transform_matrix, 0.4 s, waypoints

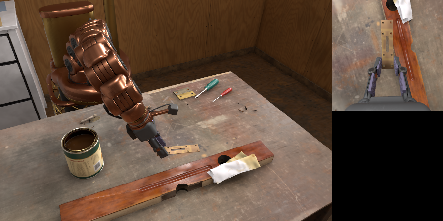R 753 91 102, 11 42 -90, 97 -26 0, 30. Camera 1262 -137 697, -70 33 -63, 43 91 1
matrix: 0.236 0.965 0.112 0.753 0.870 -0.261 0.417 0.091 0.432 -0.001 -0.902 0.102; gripper: 0.030

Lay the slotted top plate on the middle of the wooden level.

matrix: 0.271 0.954 0.131 0.793 0.857 -0.301 0.418 0.067 0.439 -0.001 -0.899 0.086; gripper: 0.000
